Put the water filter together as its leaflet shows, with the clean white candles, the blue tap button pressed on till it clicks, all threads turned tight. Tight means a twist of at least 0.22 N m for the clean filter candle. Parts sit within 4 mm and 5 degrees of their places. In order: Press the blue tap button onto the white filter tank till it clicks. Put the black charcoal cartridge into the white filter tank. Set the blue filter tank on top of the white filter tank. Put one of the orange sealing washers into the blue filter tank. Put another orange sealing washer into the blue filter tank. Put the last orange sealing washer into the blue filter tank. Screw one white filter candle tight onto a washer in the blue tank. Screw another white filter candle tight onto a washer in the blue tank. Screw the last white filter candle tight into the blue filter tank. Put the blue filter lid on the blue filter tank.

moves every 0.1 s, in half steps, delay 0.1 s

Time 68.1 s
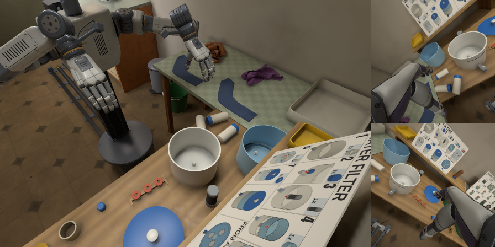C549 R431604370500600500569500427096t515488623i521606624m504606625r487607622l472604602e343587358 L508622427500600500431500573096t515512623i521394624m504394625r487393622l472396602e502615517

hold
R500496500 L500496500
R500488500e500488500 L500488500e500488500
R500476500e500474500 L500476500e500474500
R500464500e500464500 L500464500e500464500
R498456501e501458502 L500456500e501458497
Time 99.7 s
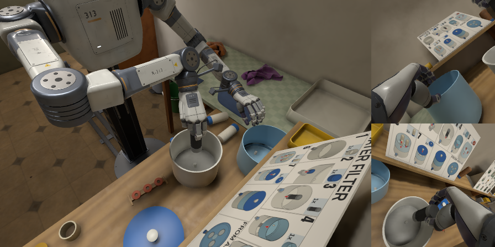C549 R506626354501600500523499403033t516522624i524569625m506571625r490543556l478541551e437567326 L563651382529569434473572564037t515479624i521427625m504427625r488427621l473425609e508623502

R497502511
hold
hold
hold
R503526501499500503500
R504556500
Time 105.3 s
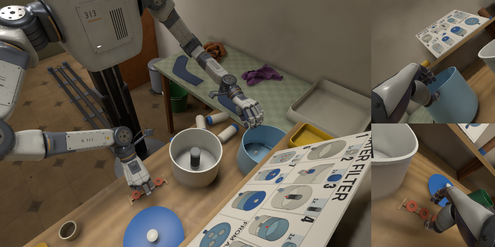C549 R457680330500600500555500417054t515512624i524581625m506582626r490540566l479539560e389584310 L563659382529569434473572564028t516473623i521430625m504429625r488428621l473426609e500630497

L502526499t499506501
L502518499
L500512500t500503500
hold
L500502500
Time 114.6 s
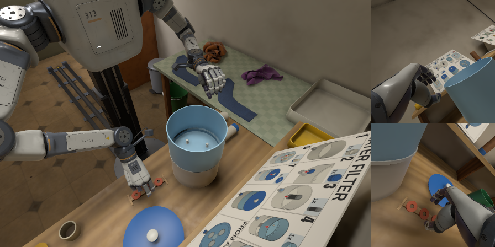C549 R457680330500600500555500417054t515512624i524581625m506582626r490540566l479539560e389584310 L524620391521553418488585551034t515478624i521429625m504429626r488428622l472426609e487622521

L562530523498536501500
L567538531508534502500
L575552548524532504500e584460506
L562558561542516507500e588422542
L541560566556498507500e579390569
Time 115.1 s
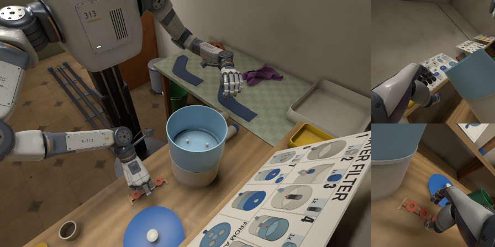C549 R457680330500600500555500417054t515512624i524581625m506582626r490540566l479539560e389584310 L541632402494562422502578562034t515478624i521429625m504429626r488428622l472426609e499618519

L519558564565484509500e580358570
L508554559565476513500e584342551
L507548550560474517500e583350519
L508546542552476519500e584362487
L507540538545476519500e565396476
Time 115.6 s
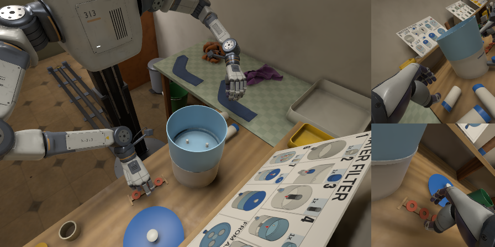C549 R457680330500600500555500417054t515512624i524581625m506582626r490540566l479539560e389584310 L546649419492594467482531593034t515478624i521429625m504429626r488428622l472426609e521580528

L508534535538478516500e533452482
L506524529527484514500e509494492
L506516520518488510500
L502510511511494507500
hold
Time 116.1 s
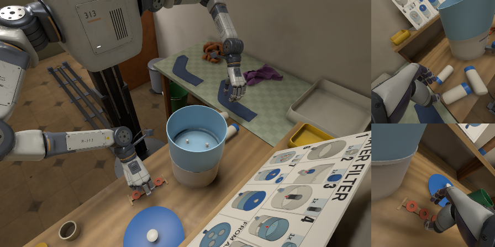C549 R457680330500600500555500417054t515512624i524581625m506582626r490540566l479539560e389584310 L547656428483598492465502594034t515478624i521429625m504429626r488428622l472426609e525576525

hold
hold
hold
L501500502i500499500
Lt499505502i499493502m500505497r500502499
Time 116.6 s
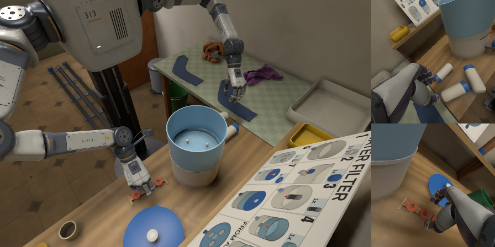C549 R457680330500600500555500417054t515512624i524581625m506582626r490540566l479539560e389584310 L547657428482598493465500594034t515478624i521429625m504429626r488428622l472426609e525576525

Lt499517502i497481502m500519483r500517490l502508498
Lt500527500i496475500m501527463r501527473l506528485
Lt500527497i495475496m502518462r502528457l507534467
Lt501518497m501506470r502513461l503523456
Lt500509498m501500486r501504477l501507468
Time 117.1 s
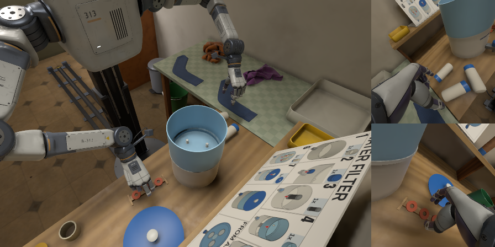C549 R457680330500600500555500417054t515512624i524581625m506582626r490540566l479539560e389584310 L548657428482598493465500594064t515507624i516399625m506456585r489460584l479460584e525576525

Lm500501493l500500488
Lr500500495l500499496
Lr500499496
hold
hold
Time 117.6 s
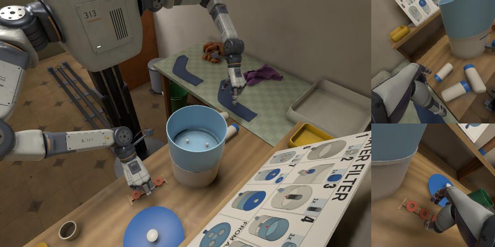C549 R457680330500600500555500417054t515512624i524581625m506582626r490540566l479539560e389584310 L548657428482598493465500594072t515512623i515395623m506457575r490460567l478461560e525576525

hold
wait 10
R500516500t500501500i500499501m500499500 L500520500t500491501i500516502
R500530500t501511499i500495500m500494499r500500499l500501499 L500544500t500488501i500518502
R500534500t500504500m500495500r500500501l500501500 L500562500t500486501i500515501
R500532500t501513498i499493499m500493498r500500499l500500499e509516506 L500570500t500488500i500505500
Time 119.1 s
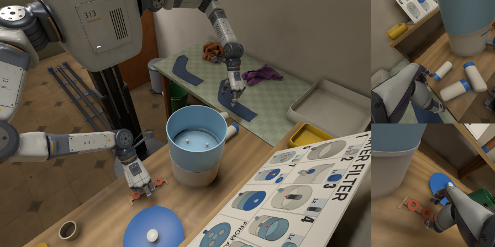C549 R457685330500600500555500416044t515519624i524577625m506577625r490540566l479539559e390587311 L548665428482598493465500594051t515500624i515412625m506457575r490460566l478461560e522585525

R500530500t500498500i500499500m500499500r500500501l501500500e511514507 L499558498t500494500i500504500
R500528500e509514506 L499540498t500495500
R500516500t499494501m500502501l500500501 L500524500t500495500i500505500r500500499l500500499
Ri500501500 L500514500t501485499i501514499m500500497r500500497l501500498
Lt500496500i500504500m500500499r500500499l501500500
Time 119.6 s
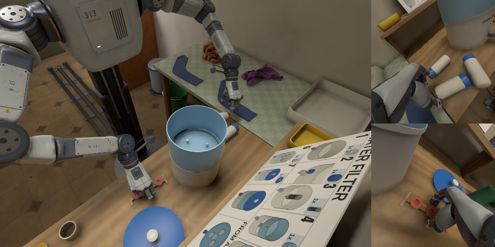C549 R457691330500600500555500417045t515517624i524576625m506576625r490540566l479539560e392590312 L547675428482598493465500594034t515488624i515421625m506457574r490460565l479461559e519594522

R500500500 L501502502t500503500i500495500m500500501r500500501
Ll500500501
L500500500
Rt500506500i500495500m500495500
hold
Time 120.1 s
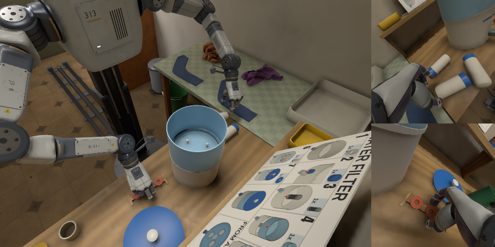C549 R457691330500600500555500417043t515518624i524575625m506575625r490540566l478539560e391590312 L548675428482598493465500594039t515490624i515416625m506457575r490460566l479461560e519594522

Rt500505500m500495500
Rt500505500i500496500m500495500
Rt500504500i500496500m500495500
Rt500501500i500496500m500498500
Rt500503499i500499500
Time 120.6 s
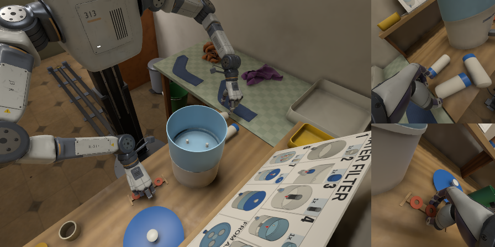C549 R457691330500600500555500417032t515523625i524569625m506569626r490540566l478539560e391590312 L548675428482598493465500594039t515490624i515416625m506457575r490460566l479461560e519594522

Rt500508499i500499500m500497499r500500498l500500499
Rt501513497i500497499m500495498r500500497l501500497
Ri499495499m500494498r500500497
R500496500t501512497i499493498m500493497r500500497l501501497
R502478499m500493498r500500497
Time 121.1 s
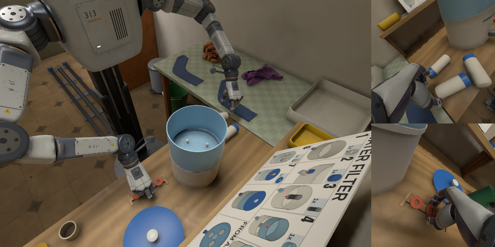C549 R457691330500600500555500417029t515525624i524570625m506569625r490540563l479540557e391590312 L548675428482598493465500594039t515490624i515416625m506457575r490460566l479461560e519594522

R508454497r500500497l500500498
R516428495r500500497l500500498e495456484
R524410492e501444483
R531398493i499494499r500501497l500501498e501436483
R532394491e500436486
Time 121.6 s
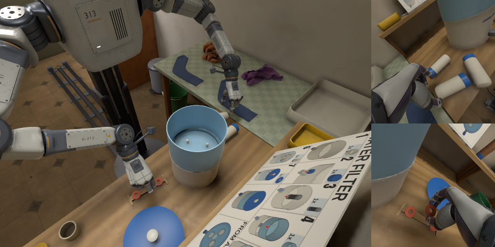C549 R462670328500600500555500416029t515525624i524569625m506568625r490540559l479540554e390578308 L548675428482598493465500594039t515490624i515416625m506457575r490460566l479461560e519594523

R534392490l500501498e503436489
R537392491r499501498l500501498e504434491
R537392491e506434494
R537392491e508440497
R540394496r500502499e513442501 Le500502500
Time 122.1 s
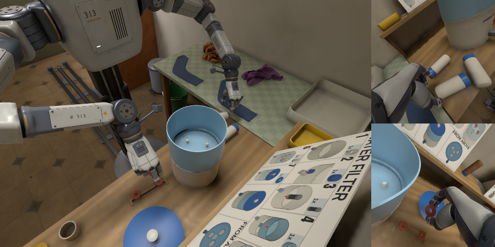C549 R472640326500600500555500417029t515525624i523569625m506568625r490542556l478542551e391560307 L548675428482598493465500594039t515490624i515416625m506457575r490460566l479461560e519594522

R546398502e521444503
R559412519e550452511
R573432541e572464516
R585458560e597482527
R587482571e604496534
